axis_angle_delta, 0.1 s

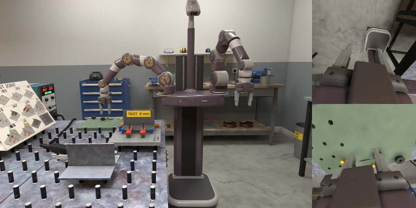R -14 -659 103, 0 0 -100, -5 -100 0, 52. L 328 261 232, -1 0 -100, -3 -100 0, 65. Base. Camera 1570 -211 481, -98 -3 -19, -3 100 -2

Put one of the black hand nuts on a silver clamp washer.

right position: -3.7 -2.9 -1.8; rotation: -0.18 0.24 0.96 2.3
left position: 0.0 0.0 0.0; rotation: 0.99 0.13 0.05 0.1
base: 0.0 0.0 0.0
